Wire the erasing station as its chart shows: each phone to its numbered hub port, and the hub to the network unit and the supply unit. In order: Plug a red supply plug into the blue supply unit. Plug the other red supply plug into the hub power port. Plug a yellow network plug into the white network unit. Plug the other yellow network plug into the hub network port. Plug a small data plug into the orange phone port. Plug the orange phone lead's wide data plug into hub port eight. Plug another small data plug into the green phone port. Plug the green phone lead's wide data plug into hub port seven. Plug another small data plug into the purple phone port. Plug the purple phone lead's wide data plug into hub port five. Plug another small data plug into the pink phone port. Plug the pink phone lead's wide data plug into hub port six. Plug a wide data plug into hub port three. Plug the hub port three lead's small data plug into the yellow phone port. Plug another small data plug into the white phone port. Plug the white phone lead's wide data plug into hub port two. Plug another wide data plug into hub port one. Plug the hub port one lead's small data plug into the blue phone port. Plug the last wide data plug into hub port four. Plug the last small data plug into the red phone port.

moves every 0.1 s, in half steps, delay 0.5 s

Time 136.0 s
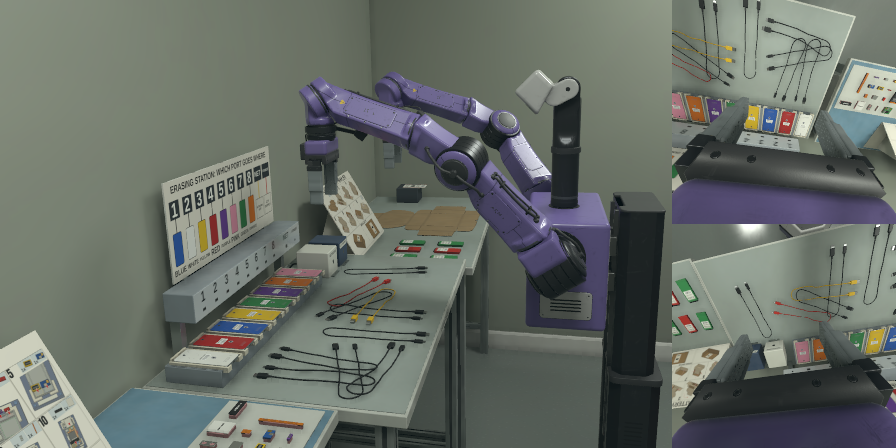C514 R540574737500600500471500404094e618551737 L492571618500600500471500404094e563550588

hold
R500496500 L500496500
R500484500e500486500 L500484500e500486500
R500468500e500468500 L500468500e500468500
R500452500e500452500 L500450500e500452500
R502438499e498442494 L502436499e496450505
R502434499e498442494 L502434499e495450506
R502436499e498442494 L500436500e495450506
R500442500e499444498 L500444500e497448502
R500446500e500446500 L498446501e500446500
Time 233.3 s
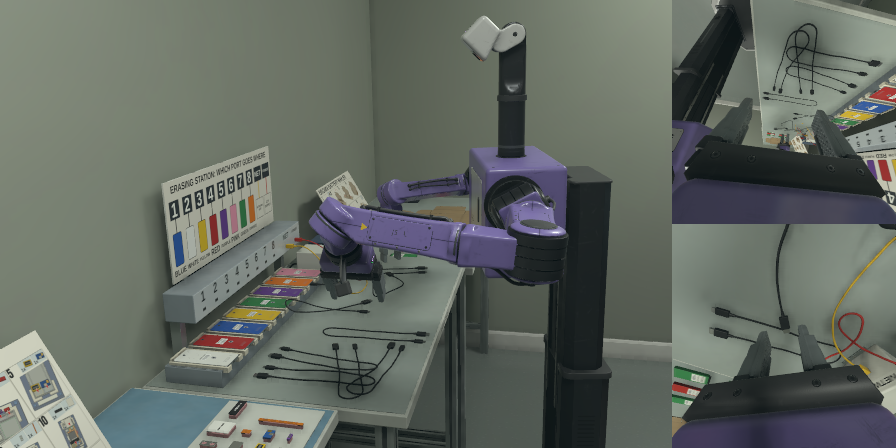C514 R538654764496599509410500456040e624593767 L507610566517582555405500530084e576573506

R508552481500498500500
R504552489
R500548497
R496532508
R492518516
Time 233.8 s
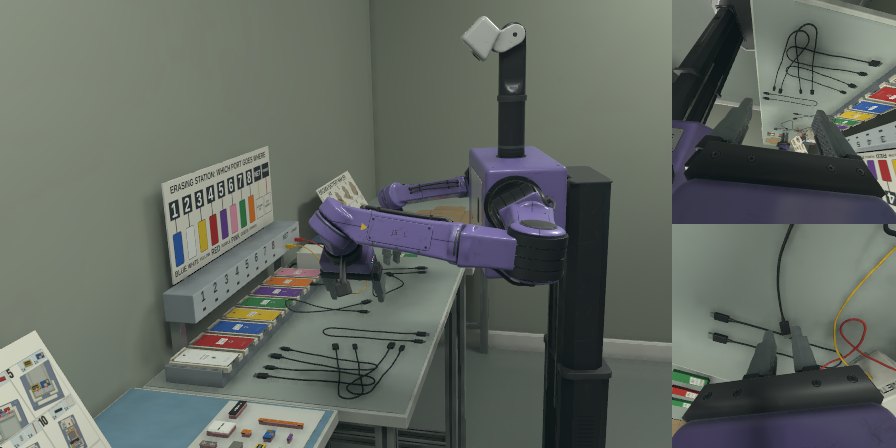C514 R539657763496599509410500456025e624594767 L507610566517582555405500530084e576574506

hold
R496502508
hold
hold
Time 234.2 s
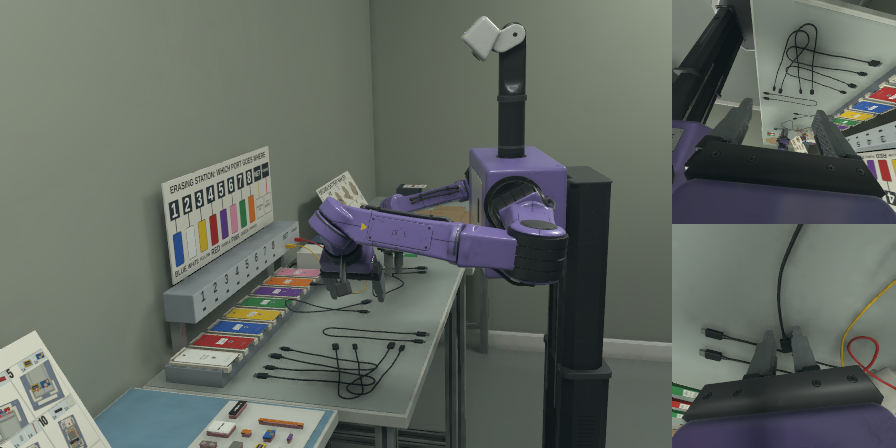C514 R540666761496599509411501455025e624594767 L507610566517582555405500530084e576574506

R500500500500500500475
hold
R500500500
hold
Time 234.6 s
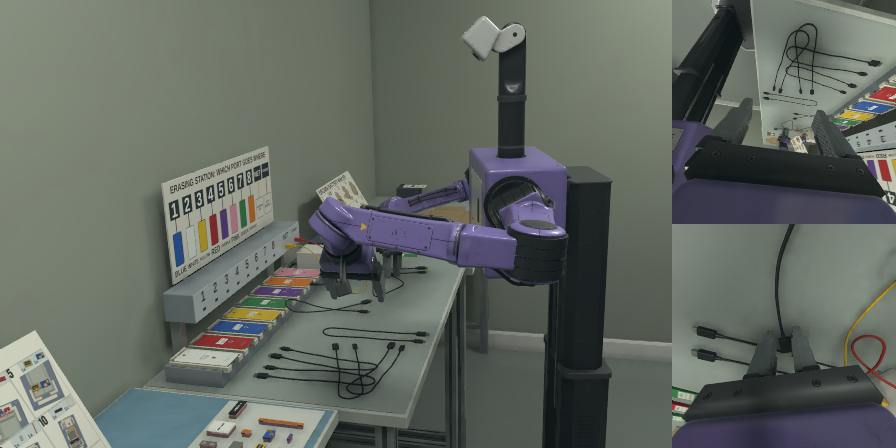C514 R539667763496599509411500455025e622594767 L507610566517582555405500530084e576574506

hold
hold
R498482501
R493462500e503506498
R478438491500494500500e489494506
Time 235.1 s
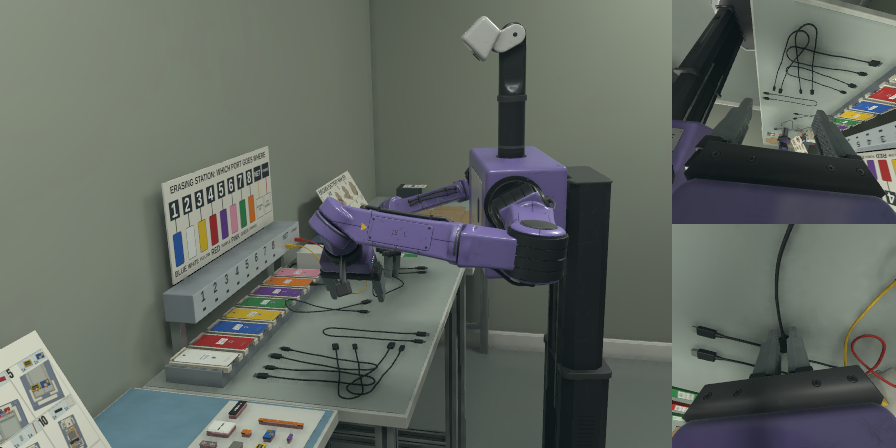C514 R539667763496599509411500455015e622594768 L507610566517582555405500530084e576574506

R460424477500488500500
R432428453500476500500
R408438432500466500500
R393448418500460500500
R388450412500456500500
R387452410500456500500
